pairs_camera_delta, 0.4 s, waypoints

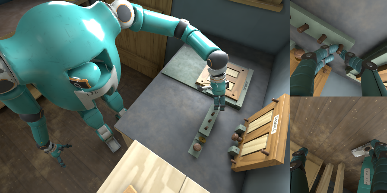R -595 450 1035, 21 65 73, -13 -72 68, 126, tips 0 -75 146, 12 74 147, -12 74 147. L 348 45 653, 29 79 54, 22 -61 76, 5, tips 0 10 145, 12 -8 147, -12 -17 147. Base. Camera 1461, -1 -55 -83

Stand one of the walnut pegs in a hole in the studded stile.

L: position x=-1 y=-19 z=-19 grip=-5 thumb thumb_x=+0 thumb_y=-7 thumb_z=-2 index index_x=+0 index_y=+10 index_z=-5 middle middle_x=+0 middle_y=+0 middle_z=-1 | base forward=+0 left=+0 turn_left=+0.0
